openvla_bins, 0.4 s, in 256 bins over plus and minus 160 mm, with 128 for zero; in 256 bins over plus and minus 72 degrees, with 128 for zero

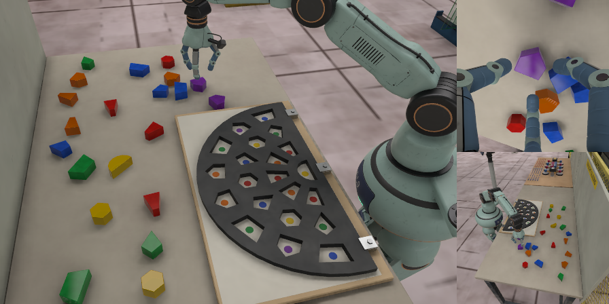R -93 -263 1246, -1 73 68, -92 26 -30, 57, tips 0 -37 146, 31 18 146, -31 18 146. Base. Camera 742, 2 -73 -69

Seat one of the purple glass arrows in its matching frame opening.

124 130 131 128 129 129 104 128 128 128 128 128 128 128 128 128 128 128 128
